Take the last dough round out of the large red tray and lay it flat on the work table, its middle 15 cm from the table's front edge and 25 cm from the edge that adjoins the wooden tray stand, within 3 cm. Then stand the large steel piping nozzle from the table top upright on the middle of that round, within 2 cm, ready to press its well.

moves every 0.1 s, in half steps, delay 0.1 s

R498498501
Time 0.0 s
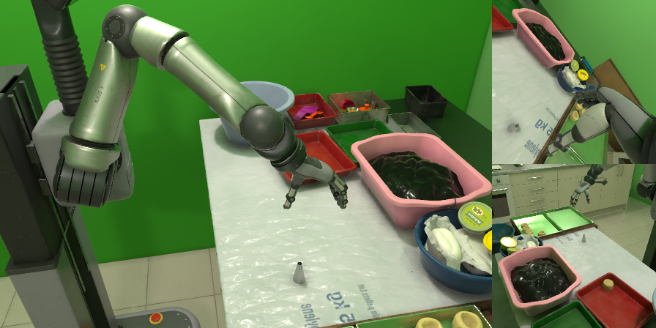C532 R527620408500600500599500516081t513490603i518589604m503590605r489590602e447545436

Re495492482
Re487480453
Re480472431
Re480472422
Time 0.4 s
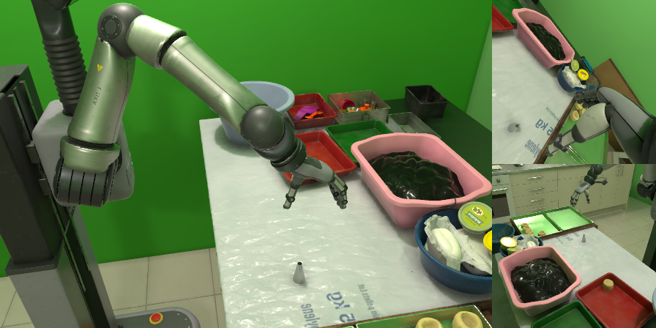C532 R527620408500600500599500515081t513490603i518589604m503590605r489590602e446544433

Re481478424
Re483484428
R500500504t500501501i500499501m500498500r500498500e486490433
R502504521500496500500t500510501i500490501m500490500r500490500e493496456
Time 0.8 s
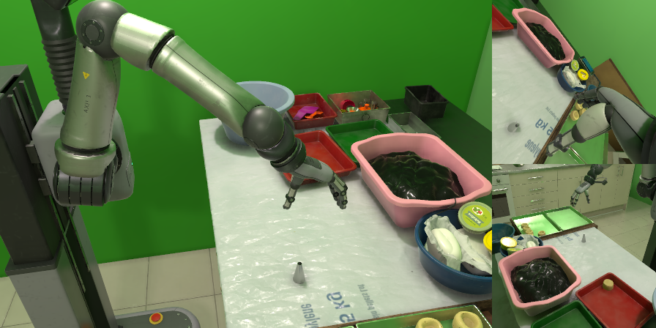C532 R527620408500600500599500515081t513490603i518589604m503590605r489590602e443540420

R503514550500492500500t500511501i500488501m500488500r500488500e502500483
R505524583500484500500t500507501i500491500m500490500r500491500
R507534609500476500500t500505500
R509538623500468500500t500505500m500499500r500498500
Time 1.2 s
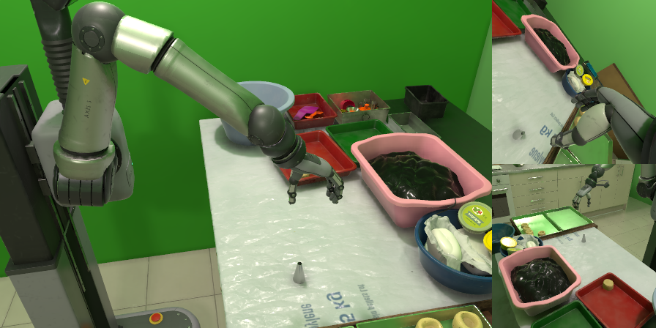C532 R528624420500600500597500524063t513500605i518576606m503577605r490578602e444540416

R510540628500462500500t500500499m500499500
R508540629500460500500t499500500e545520504
R508540629502456499500t500499500e551526503
R510538628502456499500e555530506
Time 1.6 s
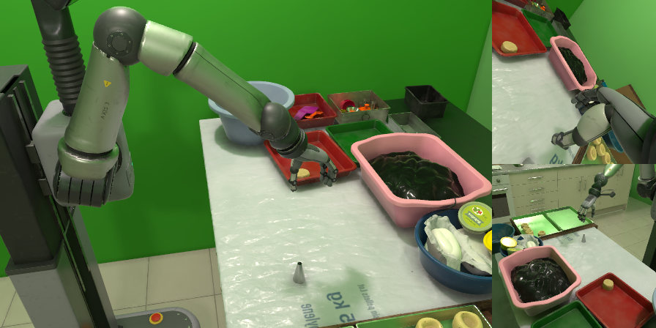C532 R530631439499600499590501543062t512502604i518576605m503576605r490577602e449542418

R509538626502454499500
R508538624502454499500
R507538622502454499500
R507538622502454499500
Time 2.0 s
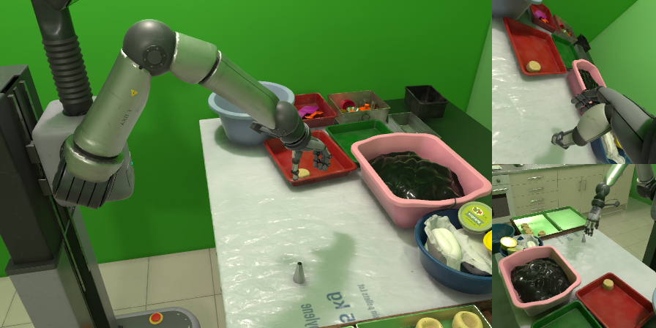C532 R531638461500600500575501566061t513502604i518576605m503576605r490577602e459548421

R508540624500454500500e556558543
R509544626500456500500
R509548626502458499500
R506550625502462499500
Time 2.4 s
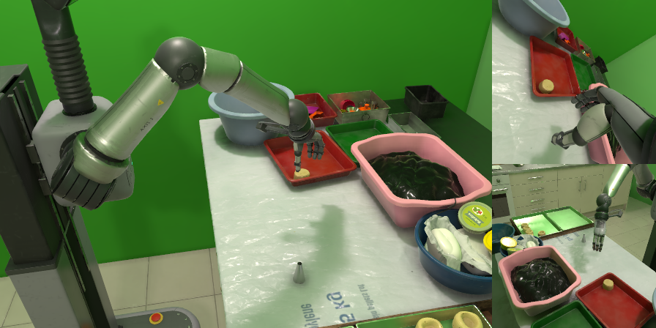C532 R533645483499600499554501584061t513502604i518576605m503576605r490577602e469558429

R506554625502466499500
R506556616502472499500e529598569
R507560606501480497500e521602563
R505556585501488497500e514594554
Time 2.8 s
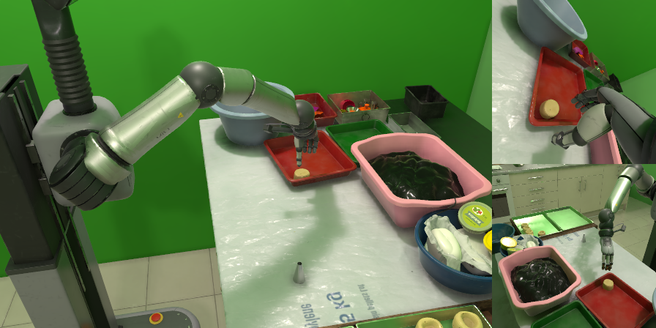C532 R534655504499600500536500593061t513502604i518576605m503576605r490577602e475574442

R503552566e509582543
R500536543e507558526
hold
R499504507
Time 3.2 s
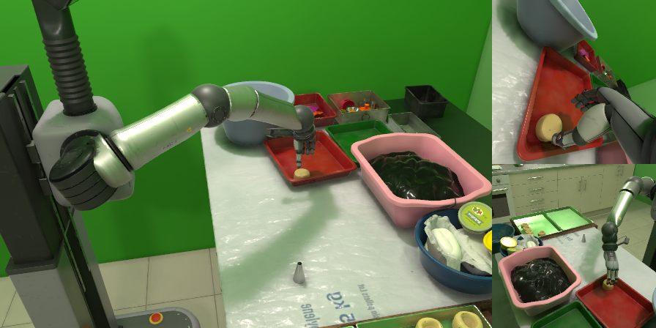C532 R535663515500600500532500595061t513502604i518576605m503576605r490577602e477588450

hold
R500498500500500500500
hold
hold
R496508493502512504500
